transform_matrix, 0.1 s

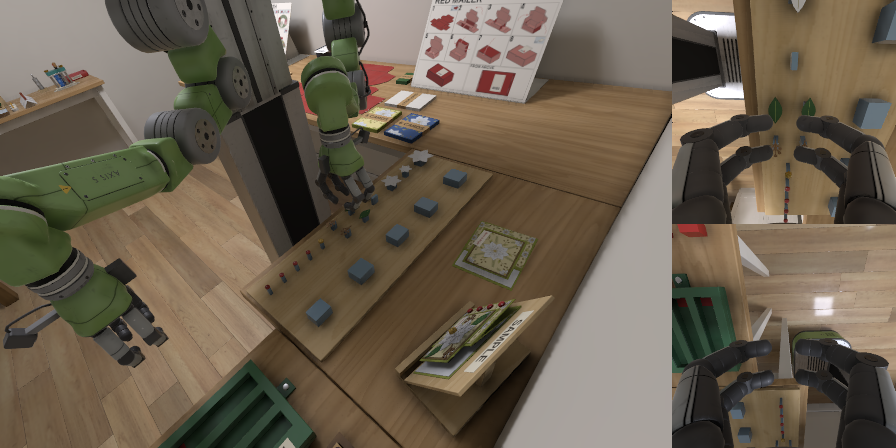R 299 -515 910, 0 4 -100, -100 -1 0, 22, tips 18 -19 131, 18 19 130, -18 19 131, -18 -19 130. L 297 -71 861, 2 -3 -100, 100 1 2, 22, tips 19 19 131, 18 -19 131, -18 -19 131, -18 19 130. Base. Camera 731 -429 1312, -60 43 -67, 70 69 -18
right matrix: 0.005 -1.000 -0.001 0.299 -0.999 -0.005 0.035 -0.515 -0.035 0.000 -0.999 0.910; gripper: 0.022; thumb: 0.018 -0.019 0.131; index: 0.018 0.019 0.130; middle: -0.018 0.019 0.131; ring: -0.018 -0.019 0.130
left matrix: -0.010 1.000 0.018 0.297 0.999 0.010 -0.034 -0.071 -0.034 0.018 -0.999 0.861; gripper: 0.022; thumb: 0.019 0.019 0.131; index: 0.018 -0.019 0.131; middle: -0.018 -0.019 0.131; ring: -0.018 0.019 0.130
base: 0.000 0.000 0.000

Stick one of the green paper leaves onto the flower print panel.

right matrix: 0.005 -1.000 0.000 0.300 -0.999 -0.005 0.035 -0.515 -0.035 0.000 -0.999 0.910; thumb: 0.018 -0.020 0.131; middle: -0.018 0.019 0.130
left matrix: -0.005 1.000 0.005 0.287 0.999 0.005 -0.036 -0.075 -0.036 0.005 -0.999 0.861; middle: -0.018 -0.020 0.131; ring: -0.018 0.018 0.130
